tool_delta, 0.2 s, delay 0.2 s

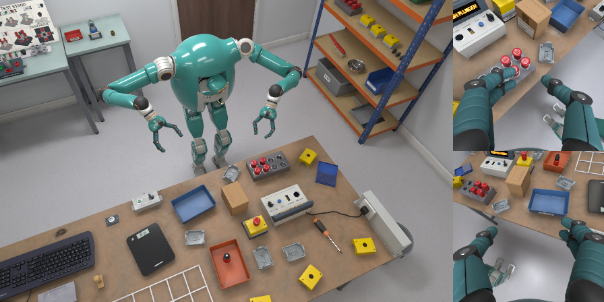R -267 1291 993, 56 70 -44, -67 8 -74, 104, tips 0 -61 146, 12 60 146, -12 60 146. L 194 1352 1096, -29 74 -60, -93 -5 38, 41, tips 0 30 145, 12 -28 146, -12 -28 146. Base. Camera 1564, 0 81 59, 100 -1 0

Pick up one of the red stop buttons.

R522495556489496496501t500500500i500500500m500500500 L478476539509497497504t500502500i500498500m500498500 B500500500
